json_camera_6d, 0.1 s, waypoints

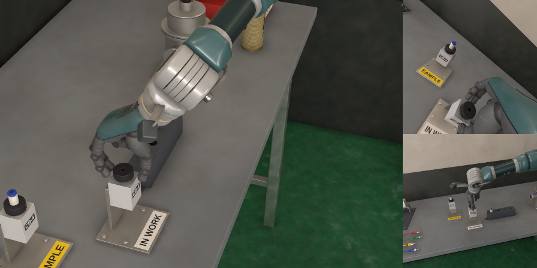R -125 60 1038, 0 78 63, -95 -20 25, 45, tips 15 17 124, 24 77 125, 6 77 125, -10 39 64, -21 39 59. Base. Camera 836, 1 -78 -63
{"arm": {"position": [-0.125, 0.060, 1.038], "rotation": [-0.319, 0.596, -0.737, -0.948, -0.197, 0.251], "gripper": 0.045, "thumb": [0.015, 0.017, 0.124], "index": [0.024, 0.077, 0.125], "middle": [0.006, 0.077, 0.125], "ring": [-0.010, 0.039, 0.064], "little": [-0.021, 0.039, 0.059]}, "base": [0.000, 0.000, 0.000]}

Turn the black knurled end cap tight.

{"arm": {"position": [-0.129, 0.072, 1.019], "rotation": [-0.308, 0.600, -0.738, -0.951, -0.192, 0.241], "gripper": 0.045, "thumb": [0.015, 0.016, 0.124], "index": [0.025, 0.077, 0.125], "middle": [0.006, 0.077, 0.125], "ring": [-0.010, 0.040, 0.065], "little": [-0.021, 0.039, 0.059]}, "base": [-0.001, 0.000, 0.000]}
